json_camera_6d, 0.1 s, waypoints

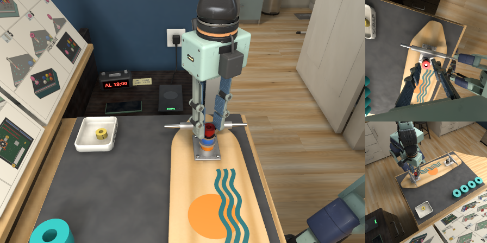R 52 3 558, 0 77 64, 85 -34 41, 35. Base. Camera 466, 0 -77 -64
{"arm": {"position": [0.052, 0.003, 0.558], "rotation": [-0.534, -0.541, 0.650, 0.846, -0.337, 0.414], "gripper": 0.035}, "base": [0.000, 0.000, 0.000]}

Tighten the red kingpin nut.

{"arm": {"position": [0.051, 0.003, 0.558], "rotation": [-0.938, -0.223, 0.263, 0.345, -0.598, 0.724], "gripper": 0.035}, "base": [0.000, 0.000, 0.000]}
